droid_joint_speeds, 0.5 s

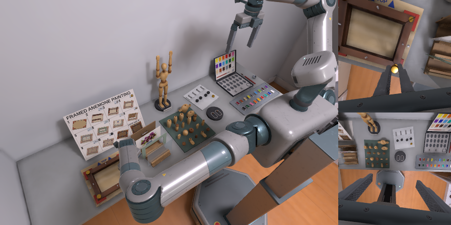R joints 138 18 -93 94 -43 98 -101, 442 -22 601, 0 0 -100, 0 -100 0, 128. L joints 62 102 -92 113 83 -61 45, 314 635 80, 0 0 -100, 54 -84 0, 21. Torso joints 695. Base. Camera -166 722 1132, 55 -34 -76, -47 -88 5

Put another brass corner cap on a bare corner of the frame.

[0.00, 0.00, 0.00, 0.00, 0.00, 0.00, 0.00, 0.00, -0.07, -0.07, -0.09, -0.05, -0.07, 0.15, 0.04, 1.00, 0.000, 0.000, 0.000, 0.000]
